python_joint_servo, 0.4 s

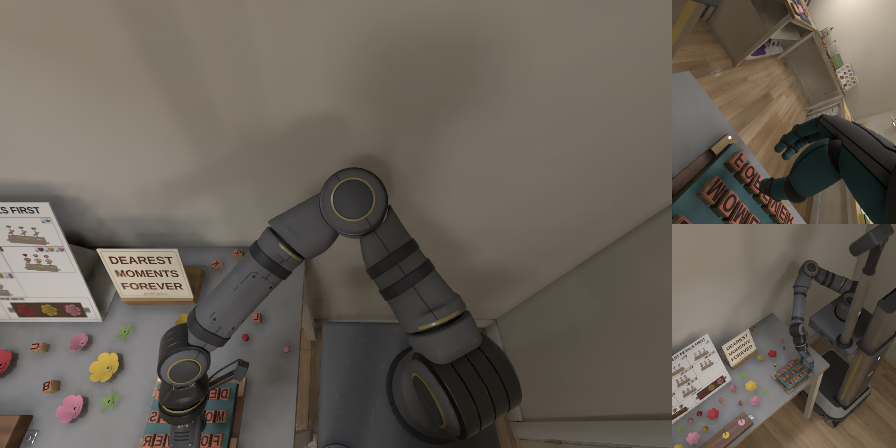R joints -26 68 74 114 -41 37 -74, -21 398 92, -2 22 -98, -100 -2 2, 33, tips 13 16 105, 20 62 106, 6 63 105. Torso joints 578. Base. Head 1 57. Camera 9 161 737, 54 1 -84, 1 -100 0
arm.servo_j([-0.455, 1.188, 1.289, 1.985, -0.712, 0.644, -1.290])
arm.gripper.move(0.033)
arm.move_thumb(0.013, 0.016, 0.105)
arm.move_index(0.020, 0.062, 0.106)
arm.move_middle(0.006, 0.063, 0.105)
torso.move(0.578)
base.move(0.000, 0.000, 0.000)
head.move(0.014, 0.999)

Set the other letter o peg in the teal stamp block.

arm.servo_j([-0.386, 1.093, 1.476, 1.968, -0.608, 0.790, -1.244])
arm.gripper.move(0.081)
arm.move_thumb(0.013, -0.010, 0.103)
arm.move_index(0.020, 0.086, 0.105)
arm.move_middle(0.006, 0.089, 0.105)
